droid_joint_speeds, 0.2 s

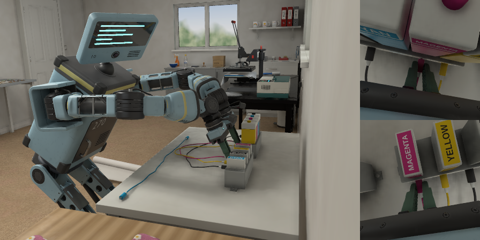R joints 128 13 -103 69 -103 68 -120, 693 -72 48, 43 -1 -90, 0 -100 1, 12. L joints 131 21 -107 75 -100 65 -121, 689 127 50, 42 1 -91, 0 -100 -1, 12. Torso joints 323. Camera 930 -1283 493, -33 91 -24, 94 33 -3

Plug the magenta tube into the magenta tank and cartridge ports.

[0.00, 0.00, 0.00, 0.00, 0.00, 0.00, 0.00, 1.00, 0.00, 0.00, 0.00, 0.00, 0.00, 0.00, 0.00, 1.00, 0.000]
